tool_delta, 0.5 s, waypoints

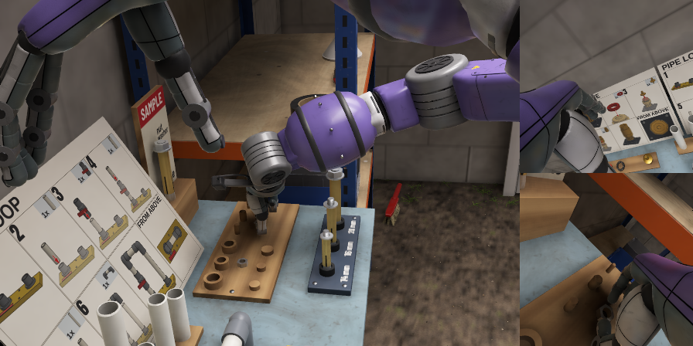R -41 594 945, 0 100 2, -7 -2 100, 13, tips 18 28 107, 17 67 107, 7 44 75, -10 40 66. L -102 148 345, 0 100 0, 100 0 8, 96, tips 15 12 123, 21 -106 124, 4 -106 125, -13 -107 122. Base. Camera 597, -3 45 89, 100 7 0

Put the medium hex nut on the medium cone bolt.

R500499505500500500492t500503500i501493501m500500500r500500500 L500500500
